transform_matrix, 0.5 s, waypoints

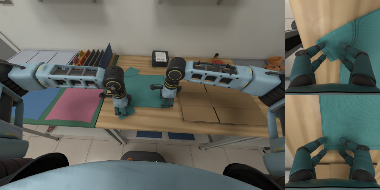R 415 -107 34, 0 0 -100, 100 1 0, 34, tips 19 -26 132, 19 25 131, -19 25 131, -19 -25 131. L 356 112 34, 0 1 -100, 100 -1 0, 34, tips 19 25 131, 19 -25 131, -19 -25 131, -19 25 131. Base. Head 3 54. Camera 126 4 490, 58 3 -82, 5 -100 0
right matrix: -0.006 1.000 -0.003 0.415 1.000 0.006 0.000 -0.107 0.000 -0.003 -1.000 0.034; gripper: 0.034; thumb: 0.019 -0.026 0.132; index: 0.019 0.025 0.131; middle: -0.019 0.025 0.131; ring: -0.019 -0.025 0.131
left matrix: 0.013 1.000 -0.003 0.356 1.000 -0.013 0.006 0.112 0.006 -0.003 -1.000 0.034; gripper: 0.034; thumb: 0.019 0.025 0.131; index: 0.019 -0.025 0.131; middle: -0.019 -0.025 0.131; ring: -0.019 0.025 0.131
base: 0.000 0.000 0.000
head: 0.049 0.951

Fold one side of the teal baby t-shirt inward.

right matrix: 0.004 1.000 0.000 0.415 1.000 -0.004 -0.001 -0.107 -0.001 0.000 -1.000 0.015
left matrix: 0.001 1.000 0.005 0.355 1.000 -0.001 -0.003 0.112 -0.003 0.005 -1.000 0.017; thumb: 0.019 0.024 0.131; index: 0.019 -0.025 0.132
